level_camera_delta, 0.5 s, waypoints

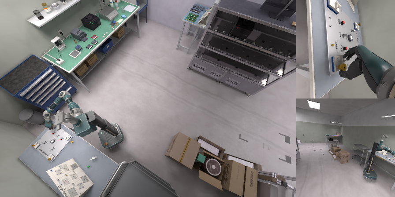R -1305 1672 353, -38 92 -9, 28 2 -96, 46, tips 14 15 125, 23 77 126, 6 77 125, -10 41 66, -22 40 59. Base. Camera 2585, 1 91 42, 100 -1 0

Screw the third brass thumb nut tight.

R516500484503494497492t501505499i500500500m500500500r500500500l500500499 B500500499
